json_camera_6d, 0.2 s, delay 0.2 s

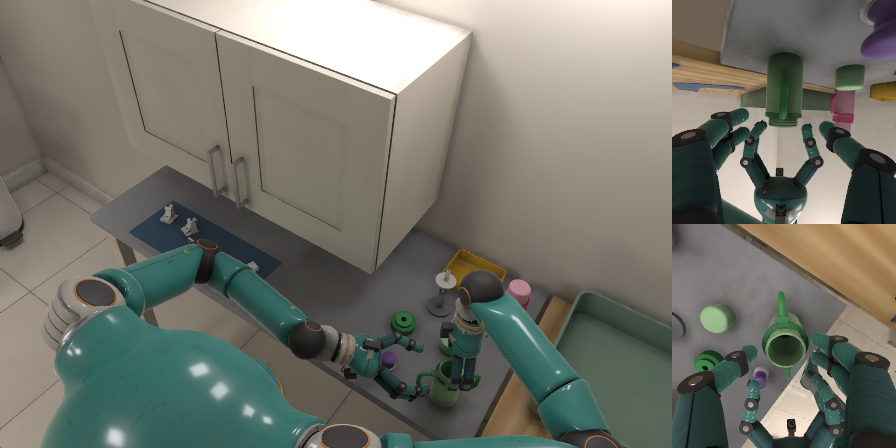R 233 279 1079, -4 71 70, -5 70 -71, 59, tips 0 -38 145, 12 37 147, -12 39 147. L 163 288 1090, 93 29 23, 5 -70 71, 77, tips 0 48 146, 12 -46 147, -12 -46 147. Base. Camera 1063, 3 -71 -70
{"right": {"position": [0.233, 0.279, 1.079], "rotation": [0.998, 0.064, -0.008, -0.051, 0.698, -0.714], "gripper": 0.059, "thumb": [0.000, -0.038, 0.145], "index": [0.012, 0.037, 0.147], "middle": [-0.012, 0.039, 0.147]}, "left": {"position": [0.163, 0.288, 1.090], "rotation": [-0.366, 0.650, 0.666, 0.048, -0.701, 0.712], "gripper": 0.077, "thumb": [0.000, 0.048, 0.146], "index": [0.012, -0.046, 0.147], "middle": [-0.012, -0.046, 0.147]}, "base": [0.000, 0.000, 0.000]}

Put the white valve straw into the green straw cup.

{"right": {"position": [0.240, 0.196, 1.072], "rotation": [0.996, 0.084, -0.036, -0.084, 0.692, -0.717], "gripper": 0.069, "thumb": [0.000, -0.044, 0.145], "index": [0.012, 0.042, 0.147], "middle": [-0.012, 0.042, 0.147]}, "left": {"position": [0.163, 0.288, 1.090], "rotation": [-0.366, 0.650, 0.666, 0.049, -0.701, 0.711], "gripper": 0.078, "thumb": [0.000, 0.048, 0.146], "index": [0.012, -0.046, 0.147], "middle": [-0.012, -0.047, 0.147]}, "base": [0.000, 0.000, 0.000]}
